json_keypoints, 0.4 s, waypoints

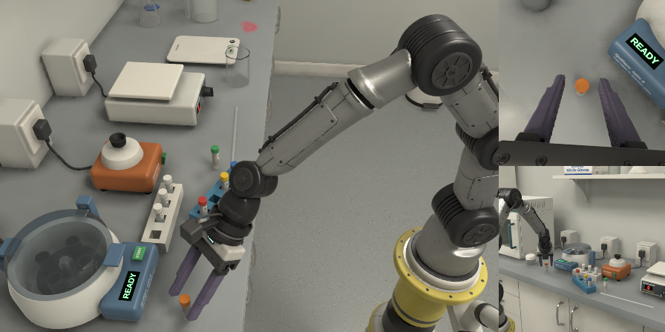R 472 176 58, 43 41 -80, 69 -73 -1, 44. Camera 336 517 693, 7 -72 -69, -100 -9 0
{"arm": {"points": [420.2, 126.6, 154.0, 449.8, 199.4, 57.9, 493.7, 153.0, 57.5]}}

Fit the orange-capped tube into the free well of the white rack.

{"arm": {"points": [419.8, 126.3, 154.2, 460.2, 187.9, 58.0, 482.8, 163.9, 57.8]}}
